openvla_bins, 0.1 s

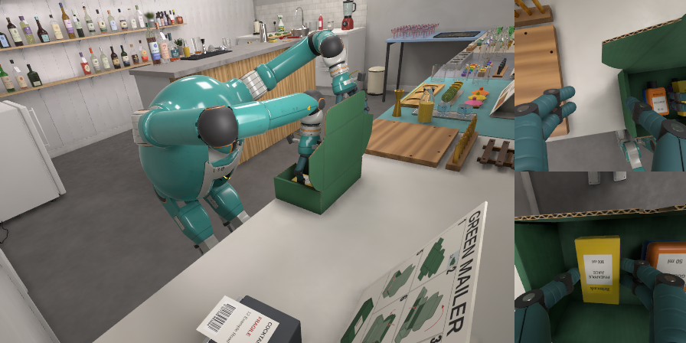R 157 26 936, 3 92 39, 67 -30 68, 48, tips 0 -34 146, 12 31 147, -12 31 147. L 318 -175 1001, 36 92 15, -78 38 -49, 65, tips 0 41 145, 12 -41 147, -12 -40 147. Base. Camera 1326, -11 -88 -47

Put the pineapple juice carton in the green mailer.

128 124 126 128 128 128 104 128 127 128 128 129 128 128 129 128 134 119 114 139 144 145 131 128 128 128 128 128 128 128 128 128 128 128 128
